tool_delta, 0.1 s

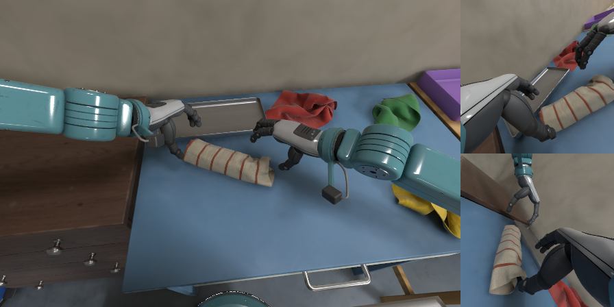R 91 406 297, -30 92 25, -67 -39 63, 76, tips 15 1 124, 22 92 126, 4 92 125. L -100 391 327, 29 96 3, -30 12 -95, 77, tips 14 0 124, 22 -93 126, 4 -92 126. Base. Head -6 54. Camera 1262, 0 81 58, 100 0 0

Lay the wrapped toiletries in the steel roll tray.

R504504495507494516501t500500500i500500500m500500500 L507501503499501500499t501499501i500500500m501499500 B500500500
